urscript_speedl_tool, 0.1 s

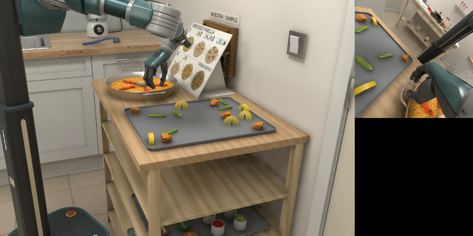R -77 435 1415, 0 100 1, -82 1 -57, 26, tips 15 26 124, 24 67 125, 7 67 126, -10 40 66, -21 39 60. Base. Camera 519, 0 38 93, 100 -1 0

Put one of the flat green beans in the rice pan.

speedl(in_tool([0.235, -0.003, 0.004, -0.02, 0.03, 0.34]), a=5)
rq_move(187)
set_thumb([0.000, 0.000, 0.000])
set_index([0.000, 0.000, 0.000])
set_middle([0.000, 0.000, 0.000])
set_ring([0.000, 0.000, 0.000])
set_little([0.000, 0.000, 0.000])
set_base([0.000, 0.000, 0.00])
